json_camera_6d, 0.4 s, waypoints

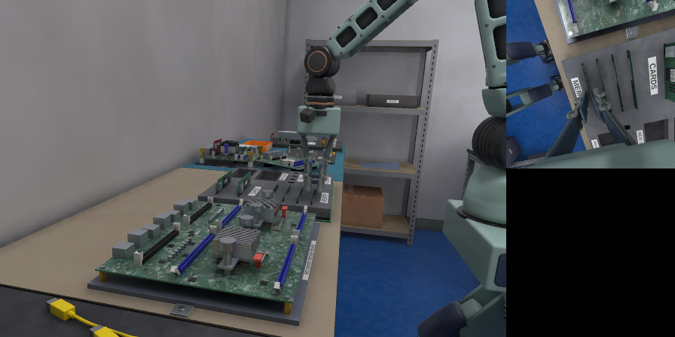R 147 37 896, -3 98 21, -98 -8 21, 14. Base. Camera 252, 3 -98 -21
{"arm": {"position": [0.147, 0.037, 0.896], "rotation": [-0.219, 0.196, -0.956, -0.975, -0.076, 0.208], "gripper": 0.014}, "base": [0.000, 0.000, 0.000]}

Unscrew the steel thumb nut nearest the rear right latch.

{"arm": {"position": [0.134, -0.017, 0.869], "rotation": [-0.355, 0.184, -0.917, -0.934, -0.106, 0.341], "gripper": 0.035}, "base": [0.000, 0.000, 0.000]}
